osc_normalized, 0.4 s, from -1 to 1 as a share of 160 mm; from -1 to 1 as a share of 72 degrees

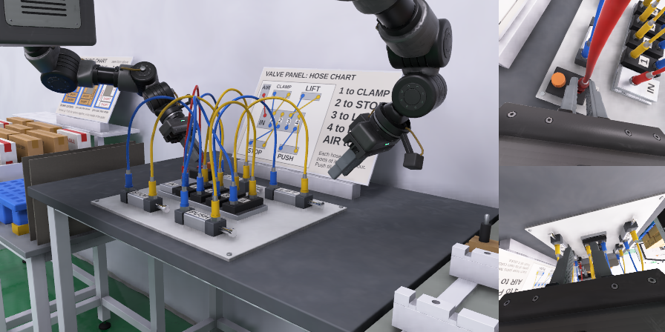R 466 -459 132, -2 67 -74, -100 -2 1, 29. L 541 51 69, 13 -66 -74, -98 -19 0, 15. Camera -284 -935 345, 70 67 -23, 69 -72 1

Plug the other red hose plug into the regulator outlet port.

[0.000, 0.000, 0.000, 0.000, 0.000, 0.000, 0.48, -0.002, -0.001, -0.020, 0.000, 0.000, 0.000, 1.00]
